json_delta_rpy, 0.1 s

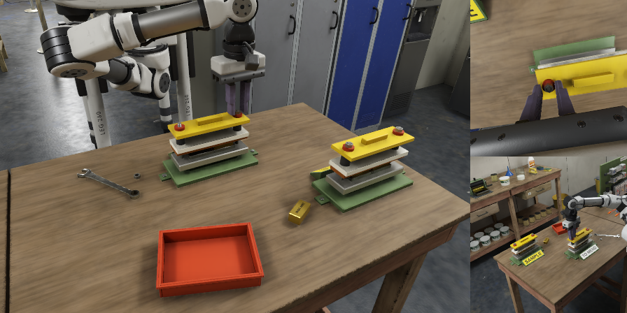R 619 102 997, 1 0 -100, 5 -100 0, 22. Base. Camera 1266 -254 1343, -74 40 -55, 47 88 1

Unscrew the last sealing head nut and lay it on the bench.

{"arm": {"grip": 0.08}}
